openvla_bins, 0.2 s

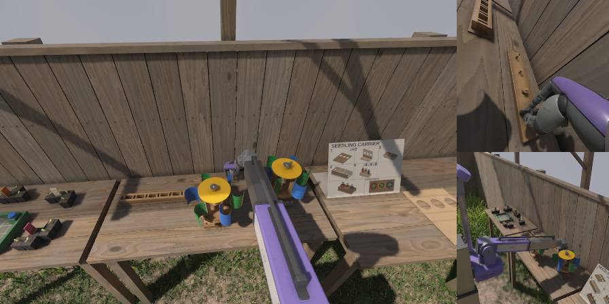R 4 149 1161, 0 78 63, -80 -37 46, 0, tips 15 34 122, 16 61 122, 7 32 78, -8 29 70, -16 30 61. Base. Camera 875, 0 -78 -63

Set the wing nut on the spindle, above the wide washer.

128 123 124 128 130 129 0 128 128 128 128 128 128 128 128 126 128 128 126 128 128 128 128 128 128
